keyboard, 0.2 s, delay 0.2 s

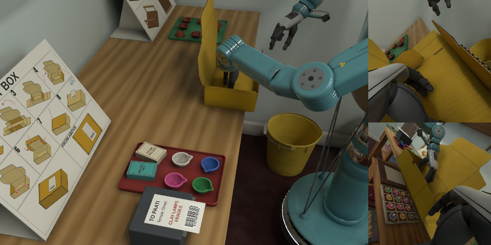R 361 645 1238, -25 96 -15, -82 -29 -50, 40, tips 15 9 124, 15 85 125, 6 43 74. L 154 682 1016, 0 100 0, -5 0 -100, 60, tips 15 -9 125, 21 -84 125, 4 -84 125. Base. Camera 700, 0 64 77, 100 0 0

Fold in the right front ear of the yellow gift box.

R> a2 f1 s3 x1 L> d1 w1
